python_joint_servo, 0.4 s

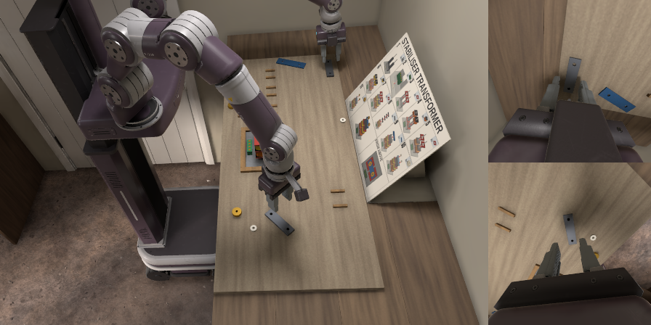R joints 29 27 39 80 0 35 -161, 423 -390 129, -1 0 -100, -74 -67 0, 38. L joints 6 71 11 41 1 52 -97, 633 245 73, 7 -1 -100, -100 1 -7, 38. Torso joints 817. Base. Camera 411 -958 1007, -7 62 -78, 100 1 -9
right.servo_j([0.508, 0.464, 0.680, 1.388, -0.002, 0.612, -2.809])
right.gripper.move(0.038)
left.servo_j([0.105, 1.242, 0.200, 0.711, 0.022, 0.913, -1.698])
left.gripper.move(0.038)
torso.move(0.817)
base.move(0.000, 0.000, 0.000)

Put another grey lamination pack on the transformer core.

left.servo_j([0.111, 1.277, 0.196, 0.691, 0.023, 0.903, -1.704])
